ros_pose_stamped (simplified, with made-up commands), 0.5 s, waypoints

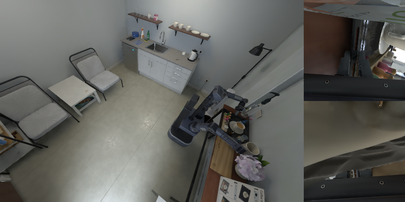R 438 -198 1025, 0 79 -62, -1 -62 -79, 16. L 438 213 1025, 0 -79 -61, 1 -61 79, 16. Base. Camera -259 -1094 2167, -27 55 -79, 83 54 9
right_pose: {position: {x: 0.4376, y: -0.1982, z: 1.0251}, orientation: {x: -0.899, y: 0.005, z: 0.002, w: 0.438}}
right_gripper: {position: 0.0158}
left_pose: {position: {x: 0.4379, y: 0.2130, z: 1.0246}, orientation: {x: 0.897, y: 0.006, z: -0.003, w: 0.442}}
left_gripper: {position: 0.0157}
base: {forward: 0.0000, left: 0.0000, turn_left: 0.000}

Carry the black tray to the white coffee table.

right_pose: {position: {x: 0.4366, y: -0.1893, z: 1.0611}, orientation: {x: -0.896, y: 0.002, z: 0.002, w: 0.444}}
right_gripper: {position: 0.0106}
left_pose: {position: {x: 0.4372, y: 0.2030, z: 1.0606}, orientation: {x: 0.895, y: 0.003, z: 0.002, w: 0.446}}
left_gripper: {position: 0.0097}
base: {forward: 0.0000, left: 0.0001, turn_left: 0.000}
